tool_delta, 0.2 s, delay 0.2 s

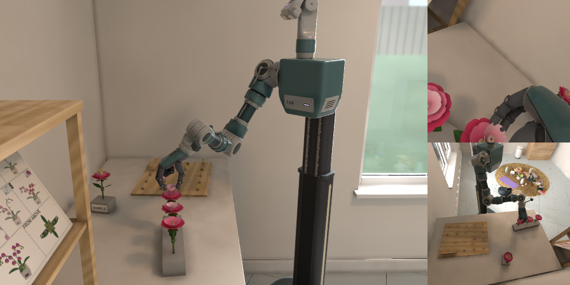R -153 534 1282, 0 100 0, -99 0 -12, 29, tips 15 24 124, 24 69 125, 6 68 125, -10 43 57, -22 42 51. Base. Camera 727, 0 28 96, 100 0 0

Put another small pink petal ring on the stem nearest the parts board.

R500500506500500500485t501507499i499495499m500496499r500501499l501500500 B500500500
